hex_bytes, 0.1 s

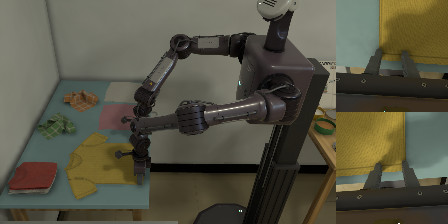R -82 994 1140, 0 100 0, -3 0 100, 38. L -77 994 923, 0 100 0, -2 0 100, 37. Base. Camera 1868, 2 57 82, 100 -4 0

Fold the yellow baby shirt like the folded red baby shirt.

7FB7F5801800800800BF980A80E801800800800C10800800800
